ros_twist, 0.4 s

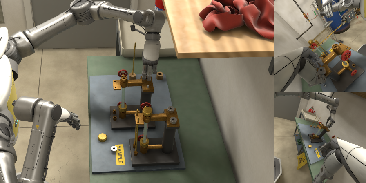R 313 -260 298, 0 0 -100, 79 61 0, 104, tips 9 -10 133, 25 112 135, 7 113 135, -11 113 131. L 685 74 259, 1 -1 -100, 17 98 0, 34, tips 14 -26 134, 25 -75 135, 7 -76 136, -11 -43 70. Base. Camera 385 -1308 1472, 14 72 -68, 99 -14 5

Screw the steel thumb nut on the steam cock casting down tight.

right_twist: {linear: {x: 0.000, y: 0.000, z: 0.000}, angular: {x: 0.00, y: 0.00, z: 0.00}}
right_gripper: {position: 0.104}
right_thumb: {thumb_x: 0.000, thumb_y: 0.000, thumb_z: 0.000}
right_index: {index_x: 0.000, index_y: 0.000, index_z: 0.000}
right_middle: {middle_x: 0.000, middle_y: 0.000, middle_z: 0.000}
right_ring: {ring_x: 0.000, ring_y: 0.000, ring_z: 0.000}
left_twist: {linear: {x: -0.001, y: 0.000, z: 0.017}, angular: {x: 0.00, y: 0.00, z: 0.39}}
left_gripper: {position: 0.033}
left_thumb: {thumb_x: 0.000, thumb_y: 0.000, thumb_z: 0.000}
left_index: {index_x: 0.000, index_y: 0.000, index_z: 0.000}
left_middle: {middle_x: 0.000, middle_y: 0.000, middle_z: 0.000}
left_ring: {ring_x: 0.000, ring_y: 0.000, ring_z: 0.000}
cmd_vel: {linear: {x: 0.000, y: 0.000}, angular: {z: 0.000}}
